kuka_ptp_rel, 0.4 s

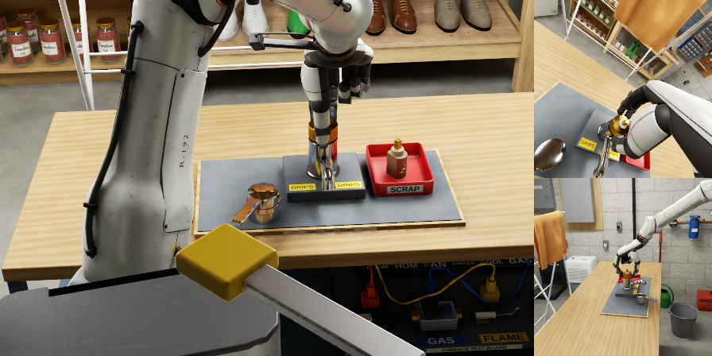R joints 40 20 102 22 31 -54, 593 -365 129, -1 -1 -100, 95 -30 -1, 55, tips 22 28 177, 34 104 178, 8 104 178, -14 57 94, -31 55 85. Torso joints 503. Camera -642 7 858, 82 -18 -54, -24 -97 -3

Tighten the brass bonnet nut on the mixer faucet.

PTP_REL {A1 3.89, A2 5.99, A3 -8.87, A4 4.67, A5 20.12, A6 -34.79}
